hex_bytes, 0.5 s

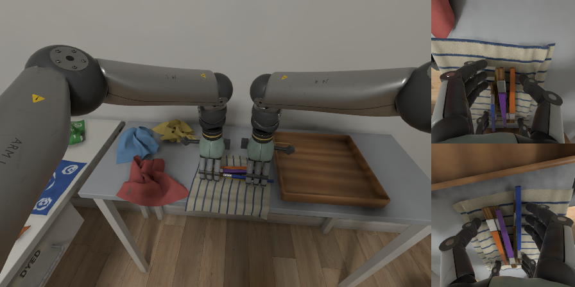R 134 528 466, 1 100 0, -18 0 -98, 80, tips 0 -50 145, 23 47 147, 0 48 147, -23 48 147. L -10 528 479, -1 100 0, 17 0 99, 57, tips 0 38 145, 23 -36 147, 0 -36 147, -23 -36 147. Base. Camera 549, 0 66 76, 100 0 0

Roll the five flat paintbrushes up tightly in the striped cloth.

7FB8368017FB80081C91780085780180078380080076E80080077A8007FD7E88007E7805800B118007B7802800852802800846801800852801800800800
